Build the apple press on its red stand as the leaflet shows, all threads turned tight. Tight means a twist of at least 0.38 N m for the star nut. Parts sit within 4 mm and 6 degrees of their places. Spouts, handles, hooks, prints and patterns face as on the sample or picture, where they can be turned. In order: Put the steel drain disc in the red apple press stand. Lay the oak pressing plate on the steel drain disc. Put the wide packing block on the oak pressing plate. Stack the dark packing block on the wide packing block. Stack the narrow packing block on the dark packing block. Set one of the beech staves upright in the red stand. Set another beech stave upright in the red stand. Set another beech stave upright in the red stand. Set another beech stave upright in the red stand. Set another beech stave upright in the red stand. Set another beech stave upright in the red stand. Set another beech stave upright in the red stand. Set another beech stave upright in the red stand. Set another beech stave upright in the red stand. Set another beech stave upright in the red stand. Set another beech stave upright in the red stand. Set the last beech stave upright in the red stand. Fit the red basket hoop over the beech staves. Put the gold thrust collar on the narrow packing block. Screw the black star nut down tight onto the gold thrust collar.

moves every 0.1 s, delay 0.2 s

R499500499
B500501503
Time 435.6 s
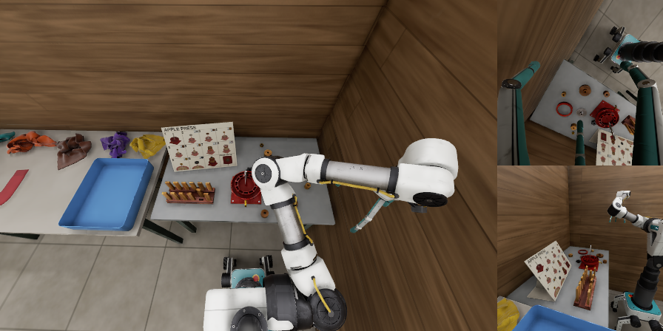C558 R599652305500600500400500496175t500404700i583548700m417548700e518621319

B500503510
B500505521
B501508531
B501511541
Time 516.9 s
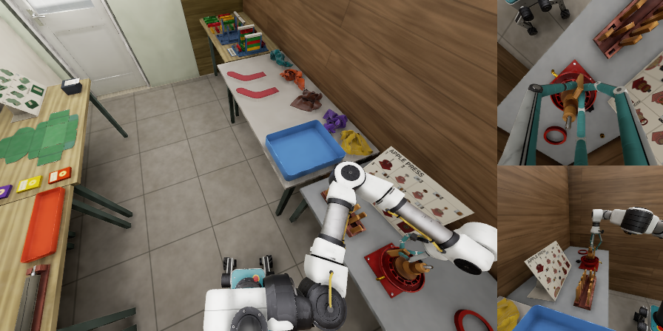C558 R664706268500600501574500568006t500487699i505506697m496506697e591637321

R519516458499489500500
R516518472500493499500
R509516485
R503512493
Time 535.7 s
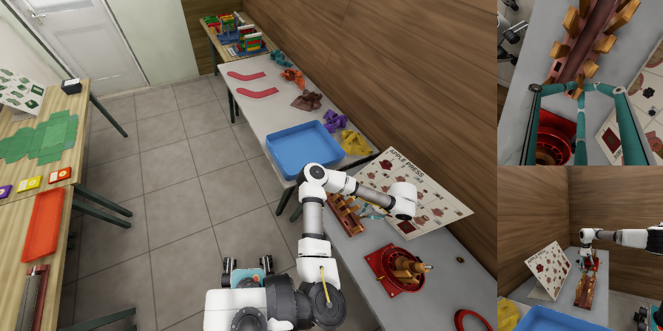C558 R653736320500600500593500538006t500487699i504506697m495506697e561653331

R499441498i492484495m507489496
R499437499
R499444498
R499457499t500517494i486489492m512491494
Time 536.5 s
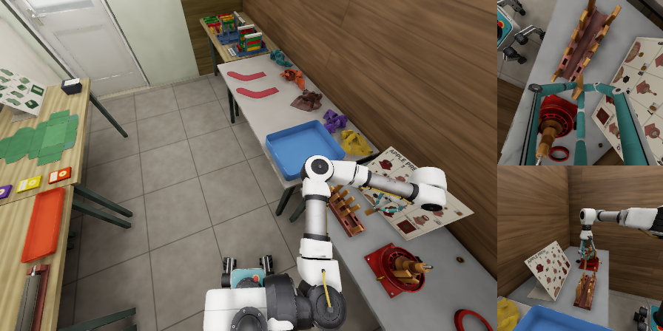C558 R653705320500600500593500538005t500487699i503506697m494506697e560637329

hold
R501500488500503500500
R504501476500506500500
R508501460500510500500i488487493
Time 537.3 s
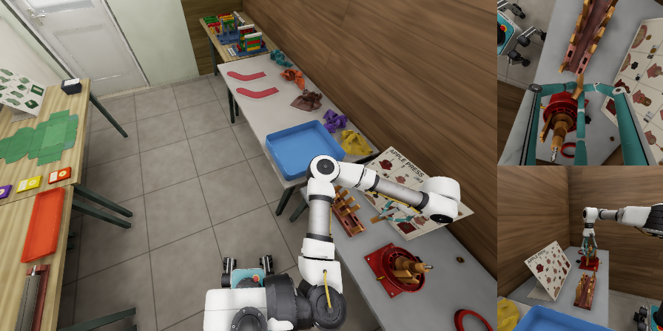C558 R656705307500600500596500527005t500487699i503506697m495506697e565637329

R513507436500517500500
R513508436499516500500
R513509437499516500500
R512510440499515500500
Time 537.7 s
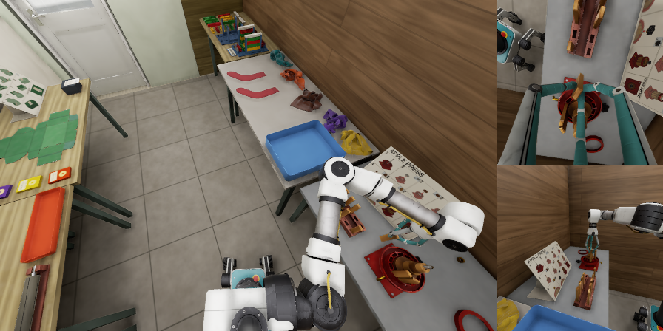C558 R661706286500600501600500507005t500487699i503506697m495506697e576636326

R511510445500513499500
R508511457500509499500
R505511470
R503511484499502500500
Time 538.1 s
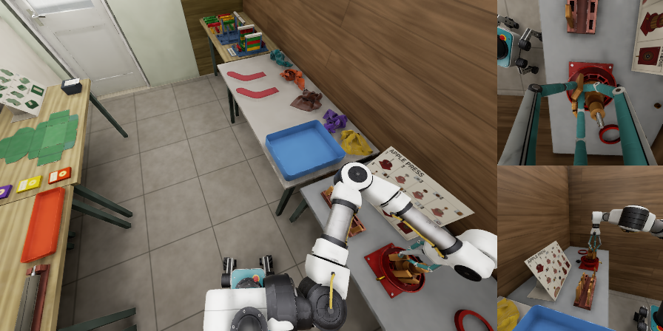C558 R666710265500600500599500489005t500487699i503506697m495506697e591637321

R501510493
hold
hold
hold
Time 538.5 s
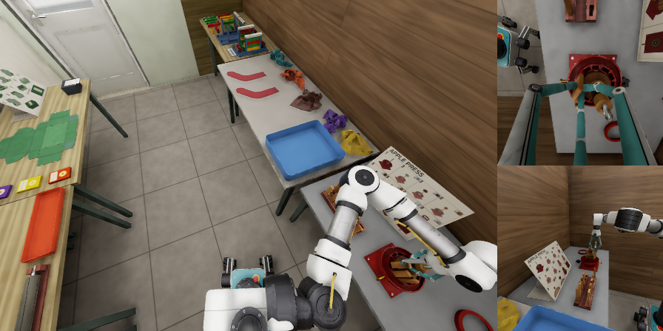C558 R667714262500600500599500487005t500487699i503506697m495506697e594638320

Ri489486493m512490494
hold
hold
R498501499
R498503498501500500500
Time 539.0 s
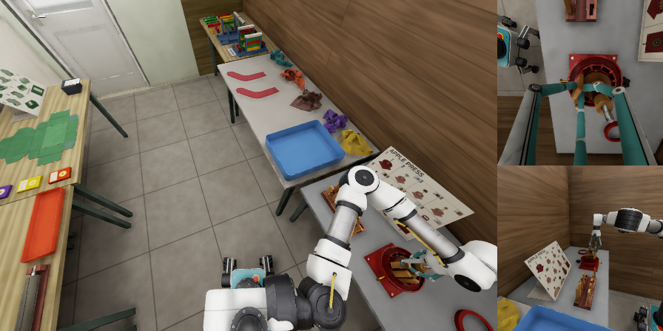C558 R667714262500600499599500487005t500487699i503505697m495505697e594639320

R498505498
R499506498
R499507498
R499507499
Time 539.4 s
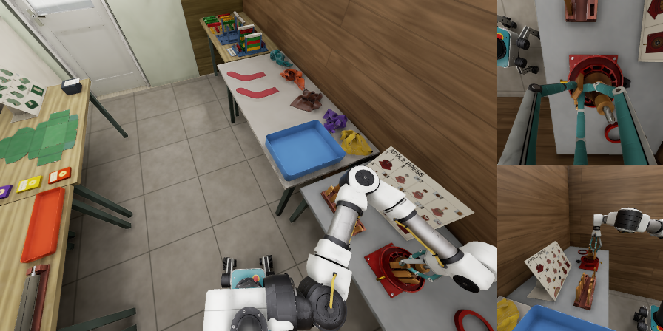C558 R667715261500600500599500487005t500487699i503505697m495505697e594639320

R500508499
R500508499
R501508499
R501507500
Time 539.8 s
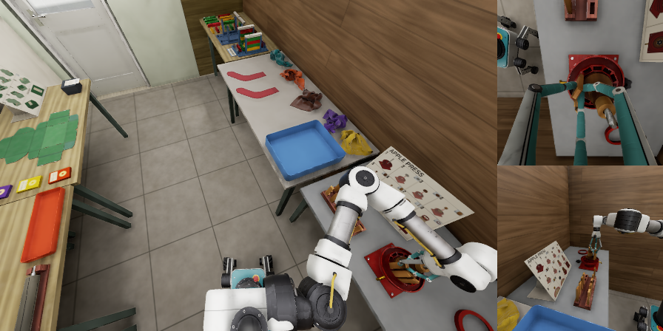C558 R667717261500600500599500487005t500487699i503505697m495505696e595639319

R502507500
R502507500
R502507499
R501507499
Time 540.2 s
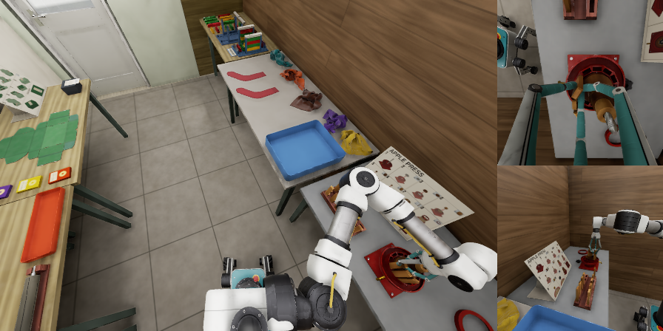C558 R668720262500600500599501487005t500487699i503505697m495505696e595641319

R500506499i489485493m511489494
R499504499
hold
hold
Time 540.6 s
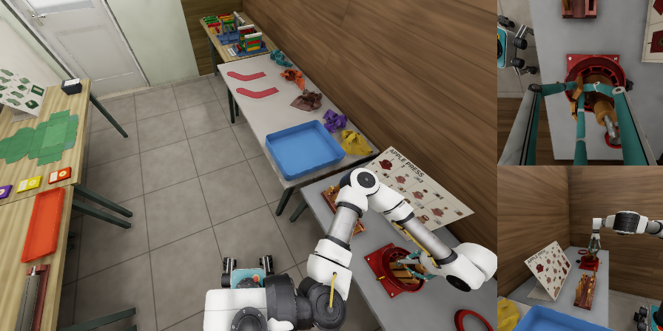C558 R668721262500600500599500487005t500487699i504505697m495505696e596641319

hold
Rt500515494i489488494m510491495
Rt500507498i496494498m504496498
R499499499t500499500i501500500m499500500
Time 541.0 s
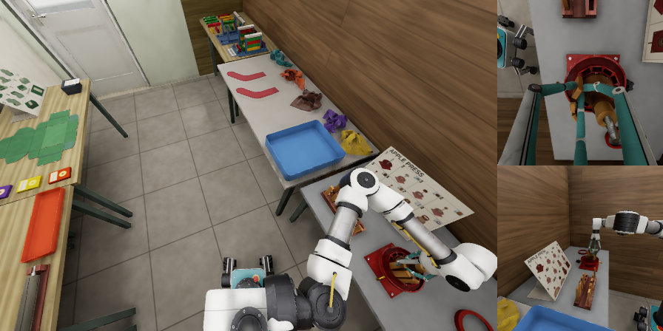C558 R668722262500600500599500487005t500486699i504505697m495505696e596641319

R499497499i501500500
R499488499t500499500i501501500m498501500
R499478500t500499500i502501500m498501500
R498470506500498499500t500497500i503502500m497502500
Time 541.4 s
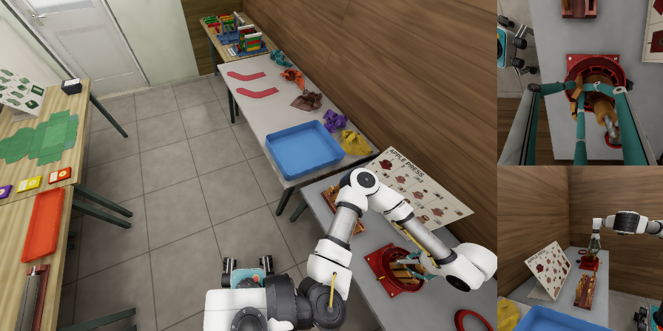C558 R668721262500600500599500487009t500484699i505506698m493506697e596641319

R496468514500495499500t500494500i510504501m493503501
R493474528500492500500t500496500i510503501m493503502
R489483541500489500500t500499500i508502501m494502502
R485495553500487500500m496501502
